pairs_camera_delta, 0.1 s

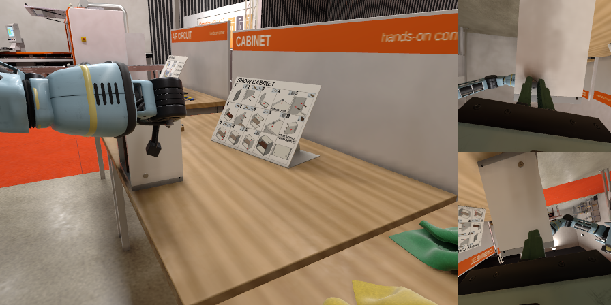R -207 -82 723, -44 6 90, -88 14 -44, 0. L -346 -173 968, 48 59 -65, 88 -28 40, 13. Base. Camera 1139, 1 -94 -33

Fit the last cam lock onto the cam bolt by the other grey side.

R: position x=+0 y=+0 z=+0 | L: position x=+1 y=+0 z=-3 rotation rx=+0.0 ry=+0.1 rz=+0.0 grip=-13 | base forward=+0 left=+0 turn_left=+0.0
